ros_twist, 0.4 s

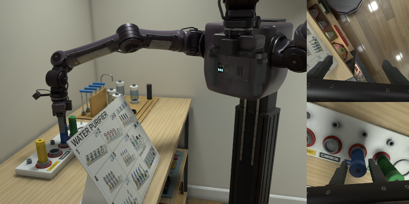R 600 -482 893, 0 0 -100, -54 -84 0, 46. L 462 221 1178, 0 0 -100, 0 100 0, 110. Base. Camera 1057 584 1363, -64 -70 -32, -74 68 -2

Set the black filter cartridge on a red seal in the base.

right_twist: {linear: {x: -0.037, y: -0.013, z: 0.126}, angular: {x: 0.00, y: -0.01, z: -0.05}}
right_gripper: {position: 0.046}
left_twist: {linear: {x: 0.000, y: 0.000, z: 0.000}, angular: {x: 0.00, y: 0.00, z: 0.00}}
left_gripper: {position: 0.110}
cmd_vel: {linear: {x: 0.000, y: 0.000}, angular: {z: 0.000}}
